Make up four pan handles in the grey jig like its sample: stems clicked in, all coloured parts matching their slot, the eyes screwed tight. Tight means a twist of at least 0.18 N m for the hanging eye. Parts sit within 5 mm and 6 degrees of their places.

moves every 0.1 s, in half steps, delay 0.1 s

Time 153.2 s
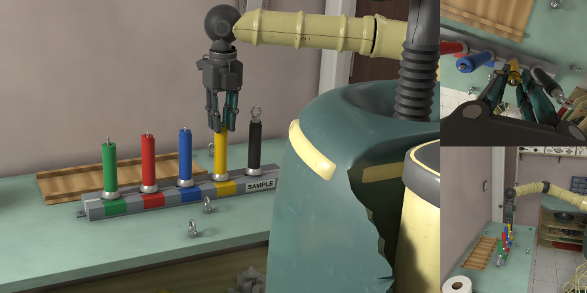C523 R503634608499600500592501540023e622583589

hold
R500500500500500500529
hold
hold
hold
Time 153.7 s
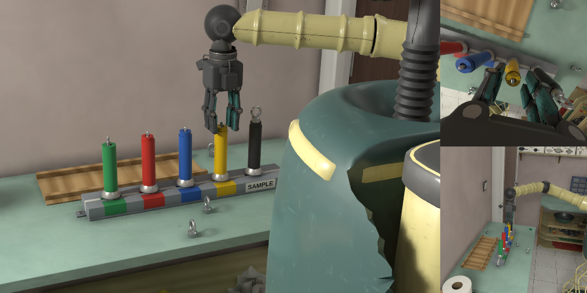C523 R503634608499600500592501540052e622583589

R501496498
R501480498
R498466499
R498472499
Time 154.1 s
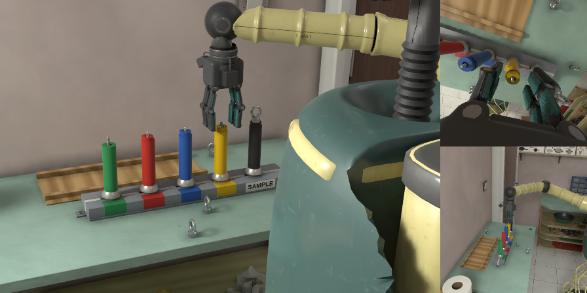C523 R503630608499600500592501540052e622581588

hold
hold
hold
hold
hold
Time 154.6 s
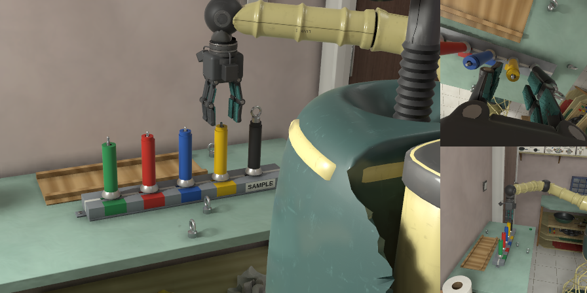C523 R503629608499600500592501540052e622581588

R499500498
R497500497
hold
hold
hold
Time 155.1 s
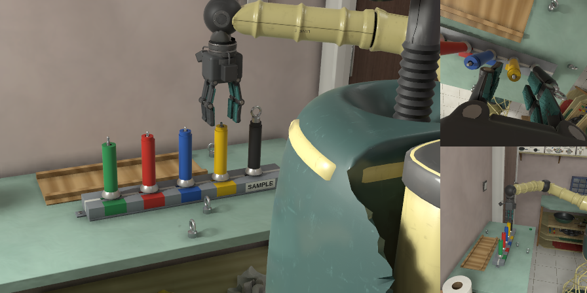C523 R502629608499600500592501540052e622581588

hold
Re501482496
Re501454490
Re499444487
Re500444485
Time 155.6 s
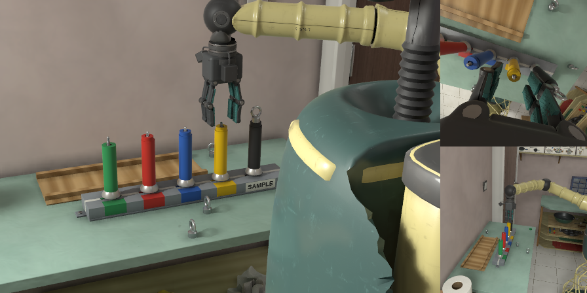C523 R502629608499600500592500540052e622573587

R500498500e498446485
Re496448484
Re495444482
Re491444481
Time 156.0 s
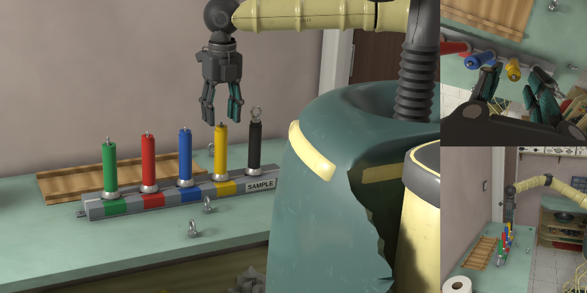C523 R502629608499600500592500540052e620561583

Re494458484
hold
hold
R502494501
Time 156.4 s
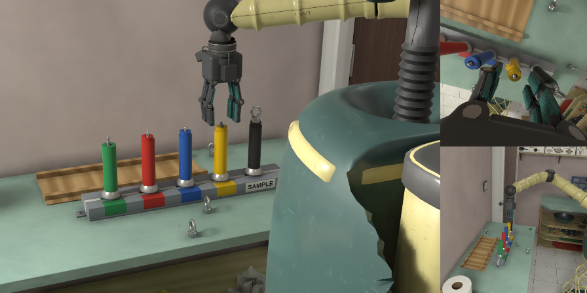C523 R502629608499600500592500540052e619556581

R506476493
R517462484
R541484464
R565518445
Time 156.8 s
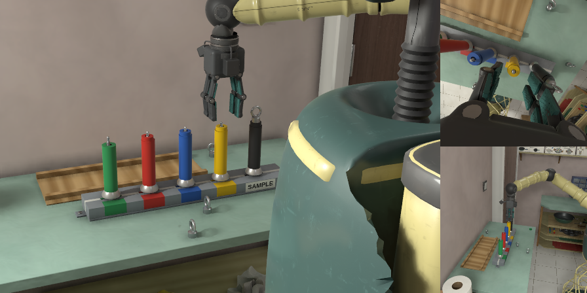C523 R505624605499600501592500540052e625553579

R577540438
R579546439
R581550446
R585552455500502500500
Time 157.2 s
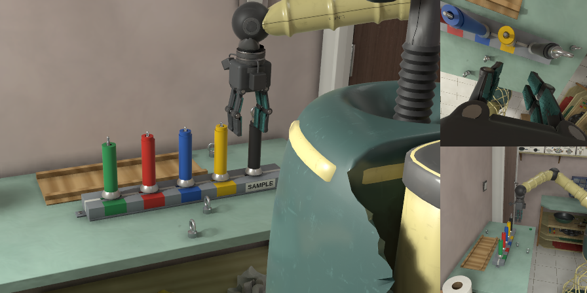C523 R524634591499600501592500540052e643555576

R590552467e589534485
R595552478e590538481
R596552491e589542477
R595550503
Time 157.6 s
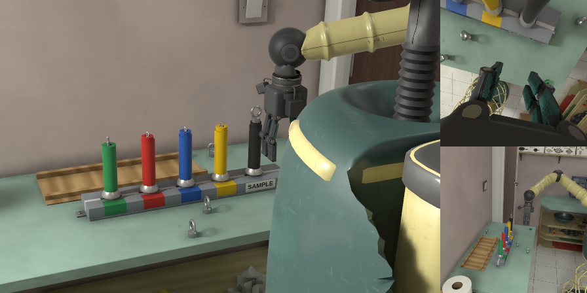C523 R542644586499600501592501539052e663563572

R594550513
R592550521
R588550526
R582552525
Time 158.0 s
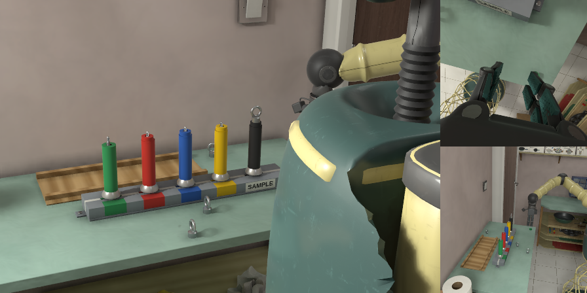C523 R565657590498600501592501539052e681572564

R563548519
R542540512e531532486
R519524505
hold
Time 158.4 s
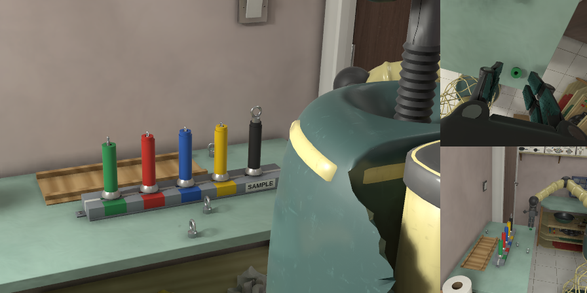C523 R575665593499600501592501539052e689579560

hold
hold
R500518500
R500536500
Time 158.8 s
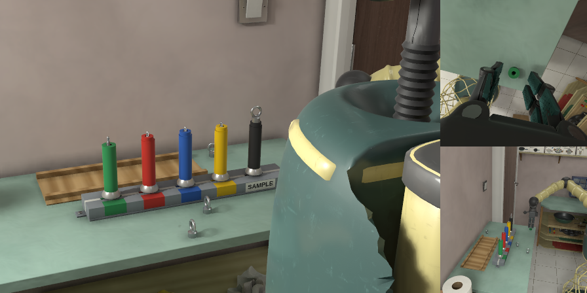C523 R575666593499600501592501539052e688579560

R498540499
R496532499
R498518499
hold
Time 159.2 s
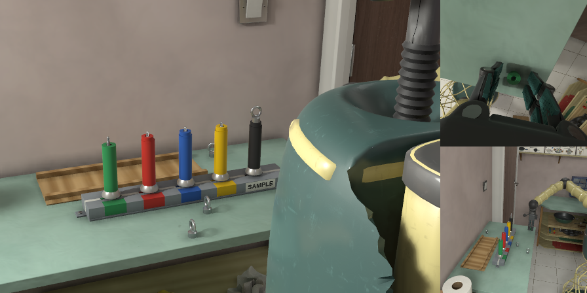C523 R575674593499600501592500539052e687581562

hold
hold
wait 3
R502498499
hold
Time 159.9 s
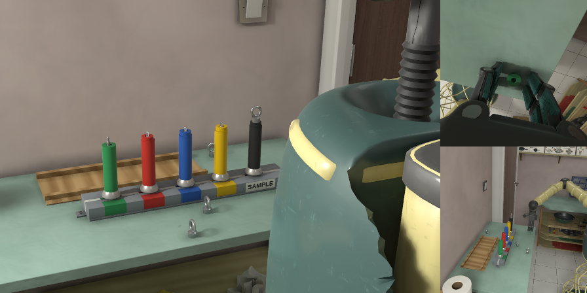C523 R575674593499600501592501539052e687581562

R500500500
hold
R498500499499502498460
R501498498498502499460
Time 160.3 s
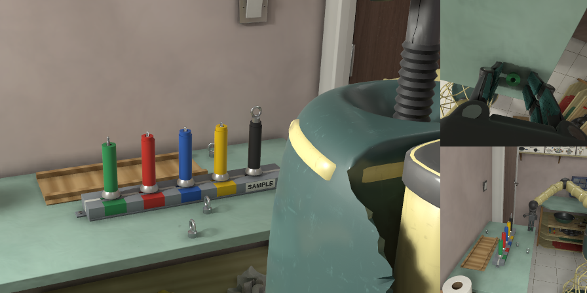C523 R575674593500600501592500539050e687581562

R500498500500500500460
R500500500500500500469
R498500499
hold
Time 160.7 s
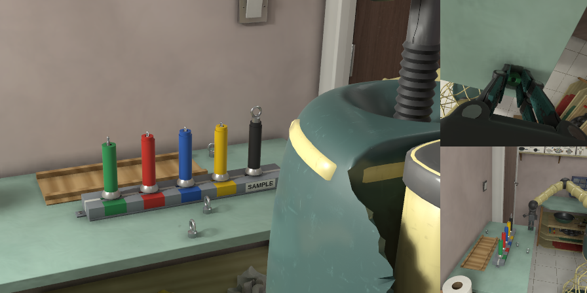C523 R575674593499600500592501539023e687581562

R498494499
R490470499
R474446497
R444442493
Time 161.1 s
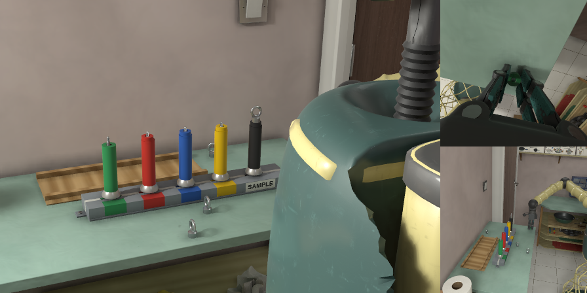C523 R573668593499600500592501539023e685578562

R415448491e432464537
R401458491e416466543
R398460493e408464541
R399460491e411464536
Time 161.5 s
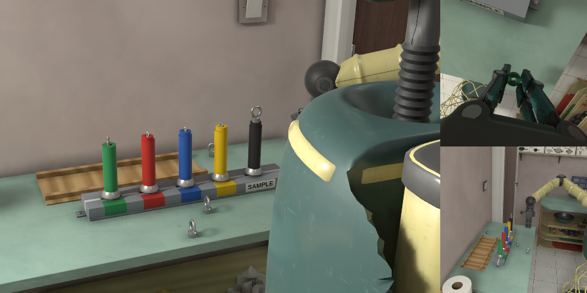C523 R550657591500600500592500539023e668570571

R399460491e410466531
R397462488e407470528
R397462490e404470524
R397462490502498501500e405472520
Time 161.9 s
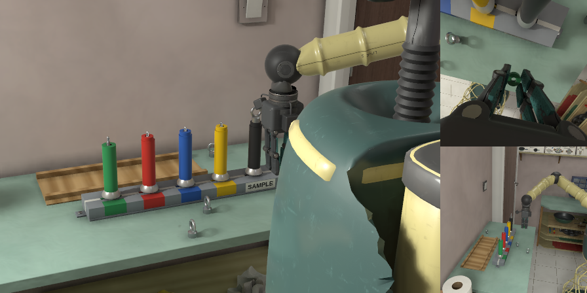C523 R530650589500600500592500539023e647563578

R399460491
R399460491
R399462491
R399462489
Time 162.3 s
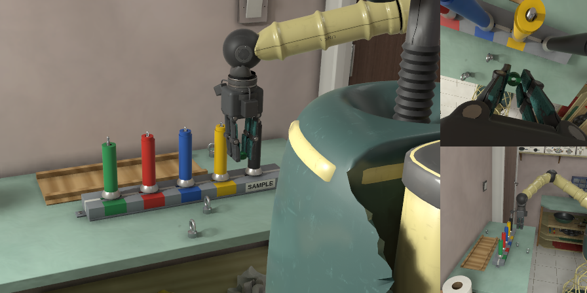C523 R505640587500600500592500539023e625557581

R399462491e408486502
R399462491e409490500
R399462491
R399460491
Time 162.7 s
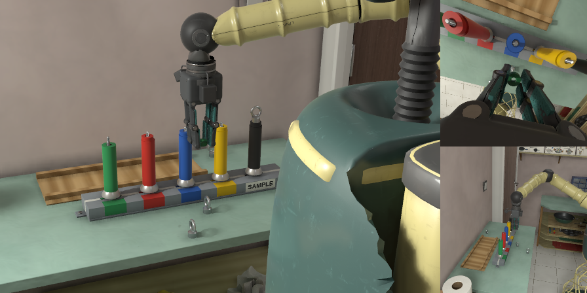C523 R486633586500600500592500539023e604553581

R399460489
R399462489
R399464491
R399466491
